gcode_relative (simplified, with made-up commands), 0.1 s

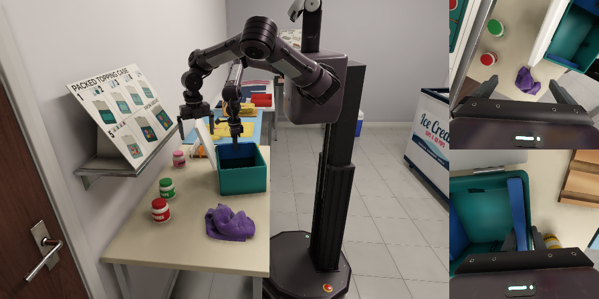R 364 -174 135, 0 -1 -100, 8 -100 1, 30. L 521 140 341, 0 0 -100, -94 -34 0, 110. Base. Camera 397 1132 736, 2 -90 -43, -100 1 -5

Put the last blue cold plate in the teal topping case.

T1 G91 G1 X-1.5 Y-0.2 Z-5.8 A0.0 B0.0 C0.0 S28.2
T2 G91 G1 X-0.9 Y0.1 Z0.4
